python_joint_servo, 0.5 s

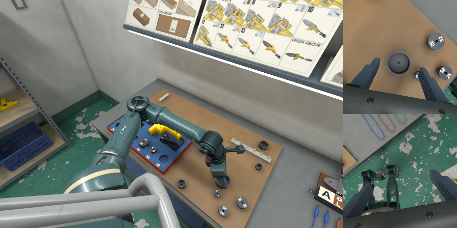R joints -16 135 41 96 -44 100 -148, 382 -292 1159, 0 0 -100, 0 -100 0, 110. L joints 94 52 -95 116 -97 69 26, 464 159 893, 27 -21 -94, -63 -78 -1, 74. Torso joints 310. Base. Camera 152 -43 1561, 30 64 -71, 89 -46 -4
right.servo_j([-0.272, 2.362, 0.708, 1.669, -0.775, 1.739, -2.575])
right.gripper.move(0.110)
left.servo_j([1.648, 0.914, -1.655, 2.022, -1.697, 1.212, 0.460])
left.gripper.move(0.074)
torso.move(0.310)
base.move(0.000, 0.000, 0.000)

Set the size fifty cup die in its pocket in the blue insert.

left.servo_j([1.612, 0.878, -1.669, 1.991, -1.738, 1.185, 0.487])
